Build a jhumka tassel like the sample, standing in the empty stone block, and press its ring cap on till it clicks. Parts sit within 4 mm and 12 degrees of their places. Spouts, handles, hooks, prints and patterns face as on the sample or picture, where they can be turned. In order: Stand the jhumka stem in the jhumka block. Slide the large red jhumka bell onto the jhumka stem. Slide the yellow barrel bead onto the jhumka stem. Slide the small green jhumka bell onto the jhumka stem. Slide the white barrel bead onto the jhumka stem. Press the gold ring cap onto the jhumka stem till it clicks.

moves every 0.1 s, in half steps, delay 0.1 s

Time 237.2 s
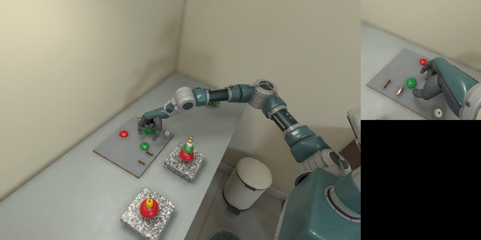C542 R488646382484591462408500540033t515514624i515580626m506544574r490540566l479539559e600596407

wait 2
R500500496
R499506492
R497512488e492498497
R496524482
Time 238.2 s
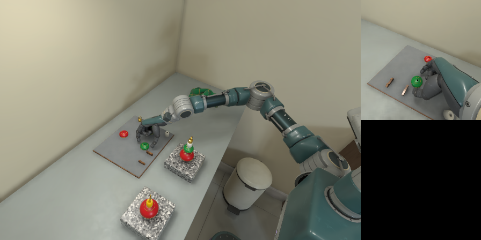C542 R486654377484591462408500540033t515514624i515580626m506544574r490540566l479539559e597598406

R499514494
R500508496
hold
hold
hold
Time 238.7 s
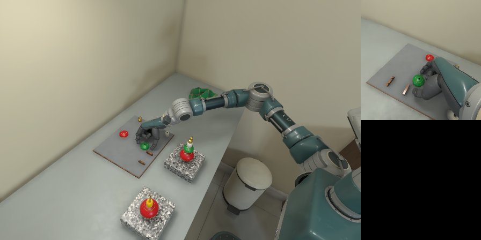C542 R486656377484591462408500540033t515514624i515580626m506544574r490540566l479539559e597599406

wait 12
Rt500506500i500495500
hold
Ri500495500
Ri500494500
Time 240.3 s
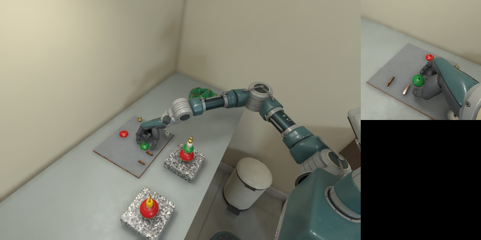C542 R487656377484591462408501540030t515515625i515576626m506544574r490540566l479539559e596599406

Rt500505500i500494500
Rt500505500i500494500
Rt500505500i500494500
Rt500506500i500494500
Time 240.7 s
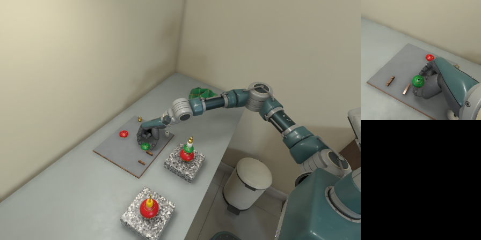C542 R486656377484591462408501540024t515518625i515569626m506544574r490540566l479539559e596599406

Ri500494500
Rt500504499i501496499
Rt500509498i501492497m500500498r500500498l500501498
Rm500500497r500500497l501500497
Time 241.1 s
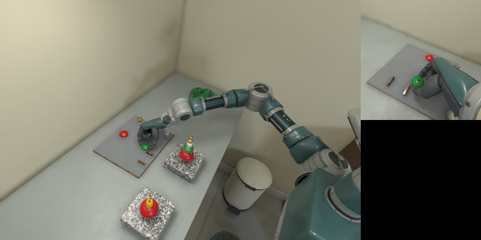C542 R486656377484591462408500540022t515518625i515566626m506544574r490540566l479539559e596599406

Rt500510498i501492498
Rt500510499m500500497r500500497l501501498
Rm500500497r500500497l500500498
Rm500500497l500500498
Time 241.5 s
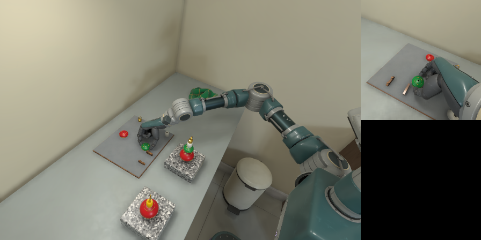C542 R486656377484591462408500540022t515518624i515566625m506544570r490540562l479540556e596599406

Rm500500497r500500497l500500498
R498496496
R500486496m500500497l500501498
R501468493t500508499i500494499r499501499
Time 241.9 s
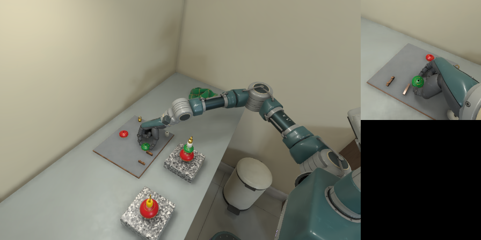C542 R486655377484591462408501540021t515519625i515566625m506544567r491540559l479540554e596599406

R504446489t501506499i500495499m500500499
R506430480m500500501r499502500l500500501e503464497
R509420466502504499500m500500502r500501501e504452494
R514422446502508499500e500450491
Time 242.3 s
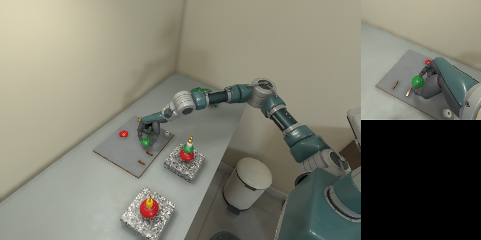C542 R487642373483591463409500541021t515519624i515567626m507544566r490541559l478540554e598592405

R518432427500512500500e497454488
R523442413500512500500e491454484
R526450404500514500500e485454480
R525452402500516500500e478454475
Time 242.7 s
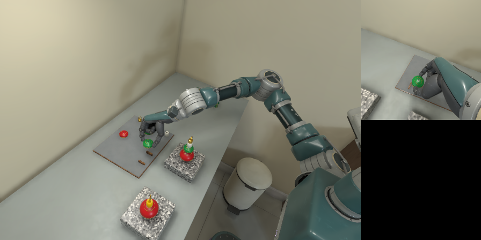C542 R492629356480591465413500549021t515519624i515567626m507544567r490541560l478540554e596581402

R525456402500516500500t500507499i501493499m500500501l501500501e471454469
R527456401500514500500t500508499l501500500e470452465
R527456401499514498500i501492498m500500499r500500499e466450458
R526460404499514498500t500509499i501491498l500500499e464450452
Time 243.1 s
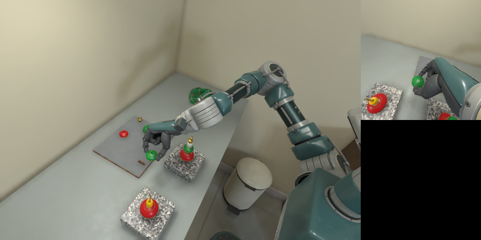C542 R497619336476591467419500559021t515519624i515567626m507544567r490541560l479540554e590570394

R525470406500514500500m500501498r500501498l500501499e462454449
R522486416498510501500t500508499i501493498e464466452
R517506429499506498500t501507499
R513514449t501508499
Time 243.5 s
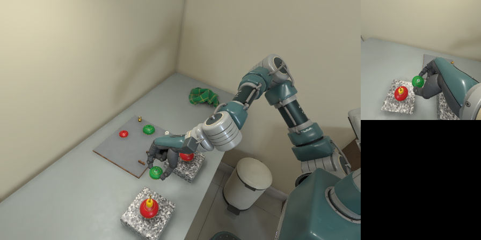C542 R502616319473591469424500565021t515519625i515566625m507545565r490542558l478541553e582563384

R509516466500500500500t501506499i501494499m500500501r500500501l500499501
R505512482r500499501
R503508492m500499502r500499502
Rt500506499
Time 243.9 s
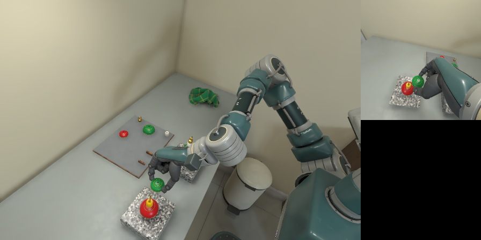C542 R503619314473591469424500565022t515519624i515567626m507544566r490541559l478540554e579563382

R500500496
hold
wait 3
R494502492
R488504483
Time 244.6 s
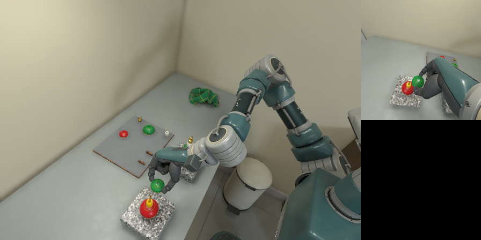C542 R502619314473591469424500565021t515519624i515567626m507544567r490541560l478540554e579563381

R483506475497500499500
R481508471
R486514478
R493520488
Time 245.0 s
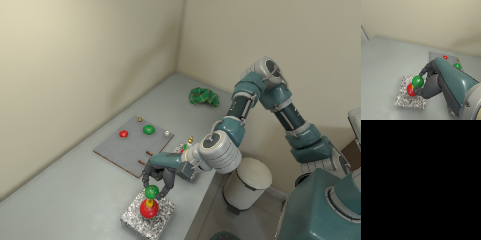C542 R499621309474591468424501565021t515519624i515567626m507544567r490541560l478540554e574564378

R498518494
R501514497
R501510497
R501508497
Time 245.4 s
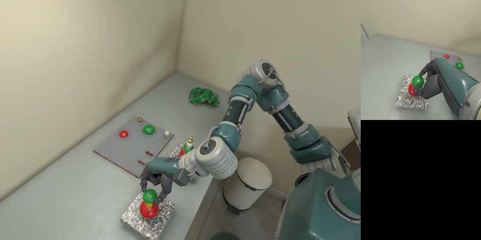C542 R498624308474591468424501565021t515519624i515567626m507544567r490541560l478540554e572566377

R501506497e500498500
Re502496499
hold
hold
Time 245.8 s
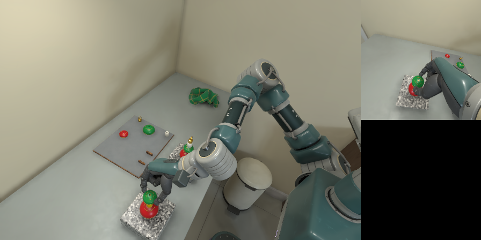C542 R498625308474591468424501565021t515519624i515567626m507544567r490541560l478540554e572565377

hold
R499510498
R501520497
R501530497
R501532497
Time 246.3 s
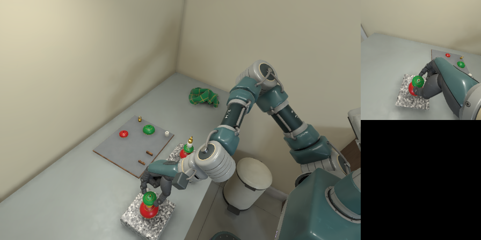C542 R498629308474591468424501565021t515519624i515567626m507544567r490541560l478540554e571567377

R499528498
R501520497
hold
R501502497
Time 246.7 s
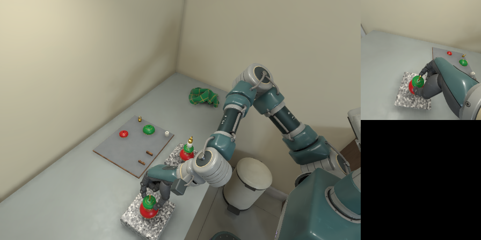C542 R498633308474591468424501565021t515519624i515567626m507544567r490541560l478540554e570569377

hold
hold
Rt501503500i500497500
Rt499500500i500499500
Rt500499500i500501500
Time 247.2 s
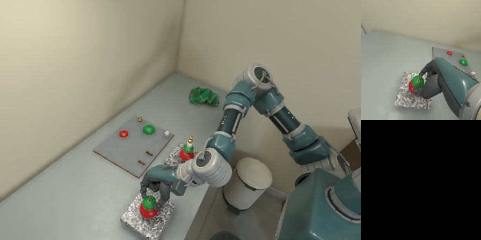C542 R498633308474591468424501565022t515519625i515568626m507544567r490541560l478540554e570569377

Rt500498500i500502500
Rt500498500i500502500
Rt500497500i500503500
Rt500493500i500511500m500500502r500500502l500500502
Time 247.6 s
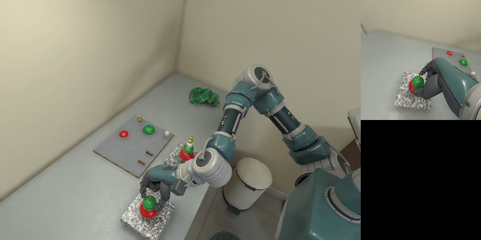C542 R498633308474591468424501565025t515516625i515570626m507544567r490541560l478540554e570569377

Rt500491500i500513500m500500504r500499503l501499503
Rt500495500i500510499m500500505r500499505l501498503
Rt500499500m500500504r500499503l501499503
Rt500502500m500500503r500500502l500500502
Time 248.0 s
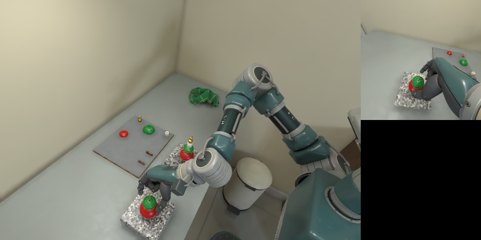C542 R498633308474591468424501565038t515510625i515582625m507543573r490540565l479539558e570569377

Rr500500501
Rr500500501l500500501
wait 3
R503494501
R506486504
R511472510e522482510
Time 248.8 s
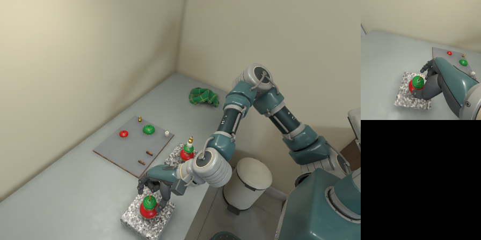C542 R499632309474591468424501565037t515511625i515582625m507543574r490540566l479539559e571569378

R516454517
R521440524
R525434528
R526434535499502498500
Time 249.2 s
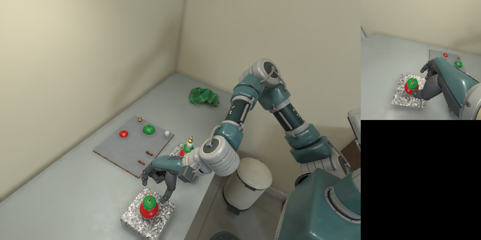C542 R502622313474591468424501565037t515511625i515582625m507543574r490540566l479539559e579564382

R526438541e556478528
R525456557500506500500
R521488578501510502500
R516514596502514499500
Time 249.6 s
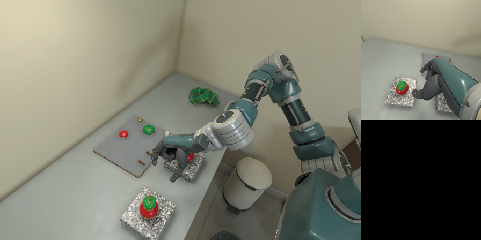C542 R508611324473591468426501568037t515511625i515582625m507543574r490540566l479539559e591562390

R513524601502514499500
R513524599502514499500e557528541
R514526598502514499500e557528536
R514526598502516499500e556530534
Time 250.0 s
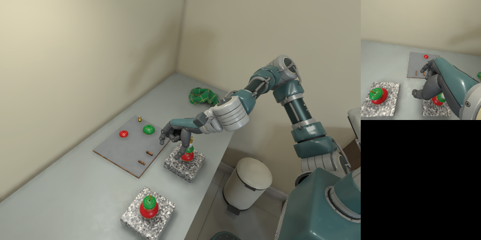C542 R510616346470591472434501575037t515511625i515582625m507543574r490540566l479539559e603568399

R514526598502516499500e555534531
R513524599503516501500e553534527
R513524599502516499500e550534524
R513526601502514499500e548532520
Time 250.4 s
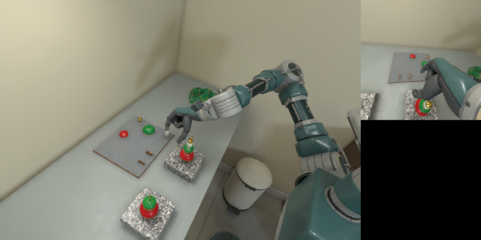C542 R513622368467591476443501582037t515511625i515582625m507543574r490540566l479539559e615576405

R513526601502514499500e547530517
R514526597503516501500e541530515
R512530593503516501500e533530512
R506538574502512499500
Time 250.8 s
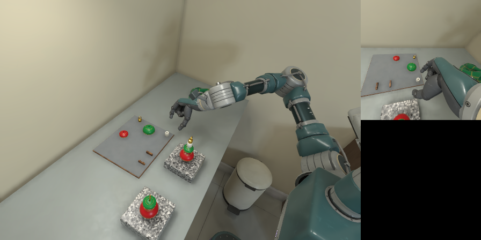C542 R516628390465592481452500588037t515511625i515582625m507543574r490540566l479539559e623582408

R497550543500508500500
R491556515
R488554498
R491544493
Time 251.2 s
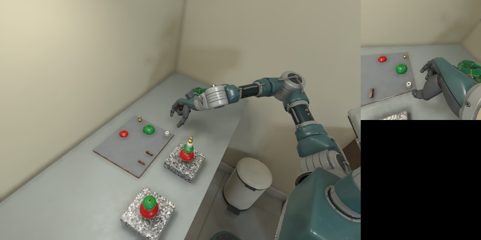C542 R515638399464592482456500590037t515511625i515582625m507543574r490540566l479539559e622587410

R492532492
R498520494e493500499
R498508496e497498499
R498500496
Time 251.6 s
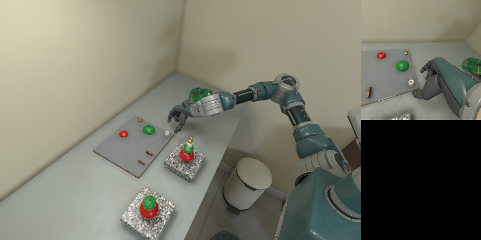C542 R514645398464592482456500590037t515511625i515582625m507543574r490540566l479539559e620588410

hold
hold
hold
R498504494t500505500i500494500
R492512492t500510500i500489500
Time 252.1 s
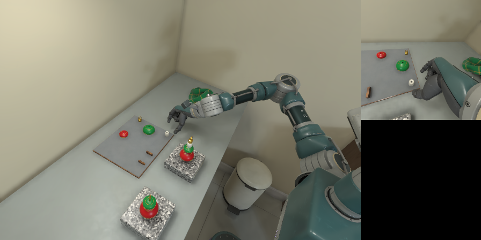C542 R514645398464592482456500590037t515511625i515582625m507543574r490540566l479539559e620589410

R486522489t500511500i500488500
R483530486t500502500i500498500
R484528487t501506499i501494499m500500498r500500498l500501499
R489526490t500502500i500498500m499500500r500500501l500500501
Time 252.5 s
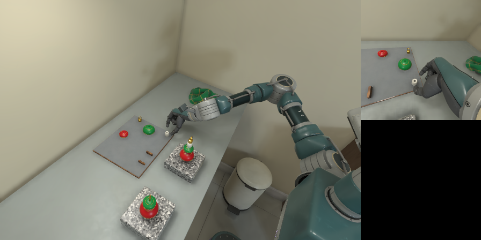C542 R510650396464592482456500590023t515520625i515573625m507543574r490540566l479539559e615591410

R495520493i500497500r500500501l501500500
R498514496t500505499i500494499m500500498r500500498l501500498
R499506498t500502500i500499500m500500501r499500500l501500500
Rt500501500i500501500l500500501
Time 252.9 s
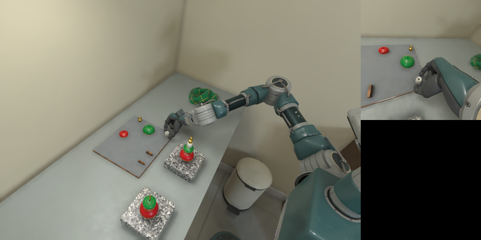C542 R509654395464592482456500590016t515525624i515567625m506543572r490540565l479539558e614592410

Rr500500502
Rt500499500
Rt500503500i500499500
Rt500505500i500497500
hold
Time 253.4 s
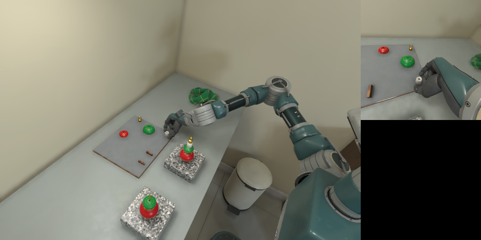C542 R509654395464592482456500590016t515525624i515569625m506543574r490540566l479539560e614592410

Rt500505500i500497500
Rt500504500i500497500
Rt500504500i500497500
Rt500504500i500496500
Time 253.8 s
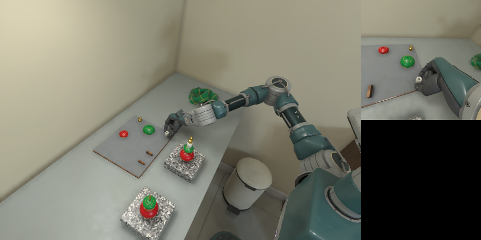C542 R509654395464592482456500590008t515531624i516566625m506543574r490540566l479539560e614592410

Rt500504500
Rt500504500i500496500
Rt500503499i500498499
Rt500506498i500493498m500500498r500500498l500500498
Rt500511496i501489497m500500497r500500497l501500497
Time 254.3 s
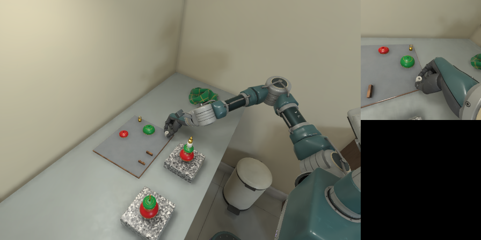C542 R509654395464592482456500590005t515534625i516564625m506543574r490540566l479539560e614592410

R501498497t501510496i501490497
R500490496t501511496i502489497m500500497r500500497l501501497
R500476496t501511497m500500497r500500497e501484497
R499458492m500500497l500500498
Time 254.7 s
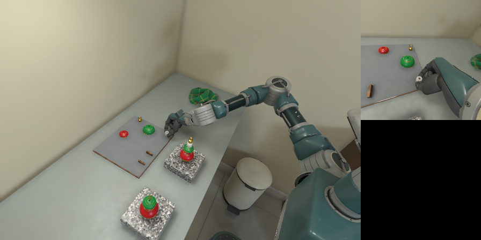C542 R509653395464592482456500590004t515535624i515563625m506543571r490540563l479539556e614591409

R499442487m500500497r500500497l500500498
R499430472500496500500
R499424457500494500500m500500497r500500497l500501498
R494430437500492500500e485462487
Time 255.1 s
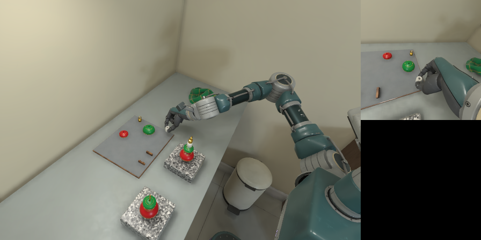C542 R509641391464592482455500589004t515535624i516563625m506544567r490540560l479540554e614585408

R492442421502488499500m500500497r500501498l500501498e476460484
R493456409502486499500e471466484
R493462403500484500500e466472482
R492466401500484500500m500501498r499501499l500501499e463472479
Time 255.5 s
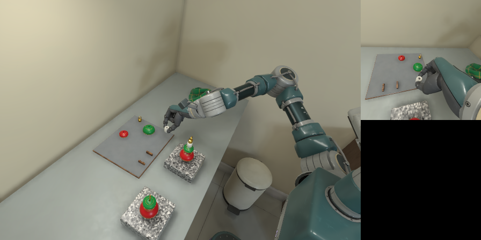C542 R508629375466592479447500585004t515535624i516563625m506544564r491541557l479541552e608577404

R492464401500484500500e459472476
R494466400500486500500e458472475
R494466400498486501500t502511497m500501500r500502499e457470471
R492466401498484501500e458470468
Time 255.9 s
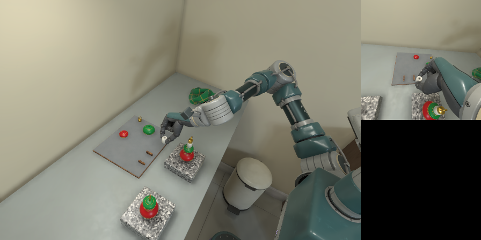C542 R506622354468592476438499579004t515535624i516563625m506545563r490541557l478542551e599571398

R492466401500484500500
R492466401500484500500
R493468403499484498500
R494476407500486500500
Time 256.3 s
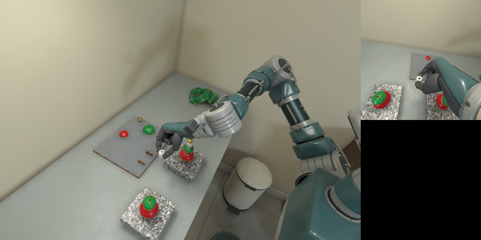C542 R504615333472592472430500571004t516535624i516563625m506545563r490543556l478542551e589565390

R495488413500490500500e459478457
R495504428500492500500e464484461
R497516443
R498518461
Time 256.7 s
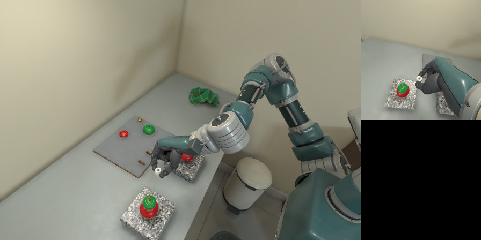C542 R503614316474592471425500566004t516535624i516563625m506545563r490543556l478542551e580561382

R499514477
R499508487
R499504494
hold
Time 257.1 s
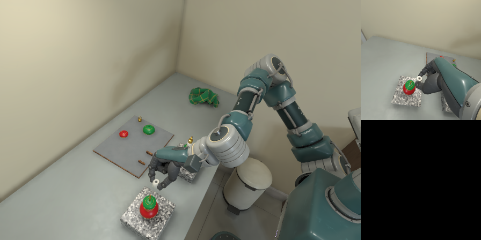C542 R503616312474592470425500566004t516535624i516563625m506545563r490543556l478542551e578561380

hold
hold
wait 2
R495502489
R492504482
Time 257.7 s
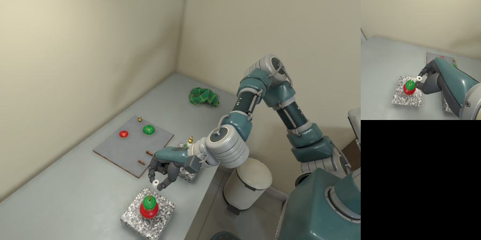C542 R502616312474592470425500566004t516535624i516563625m506545563r490543556l478542551e577562379

R487508475
R487510475501500502500
R490514482
R497512493
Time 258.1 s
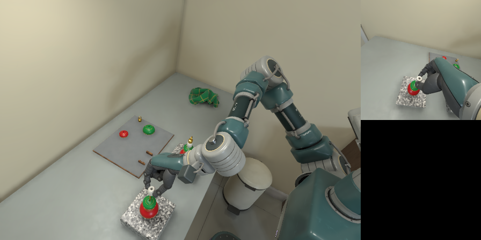C542 R500619307473592471425499566004t516535624i516563625m506545563r490543556l478542551e573562376

R501510497
R501508497
R501506497
hold
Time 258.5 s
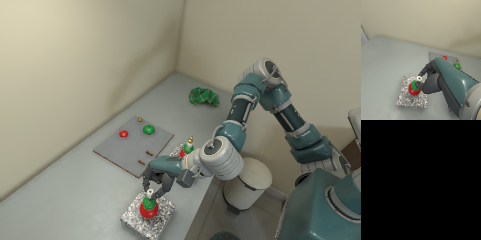C542 R500620307473592470425499566004t516535624i516563625m506545563r490543556l478542551e573563376

hold
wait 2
R501508497
R501518497
R501526497
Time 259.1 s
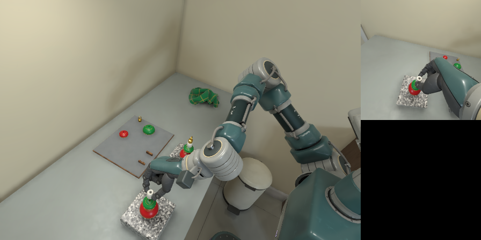C542 R500622307473592470425499566004t516535624i516563625m506545563r490543556l478542551e572564376

R501526497e496506500
R501520497
R499514498
R499508498
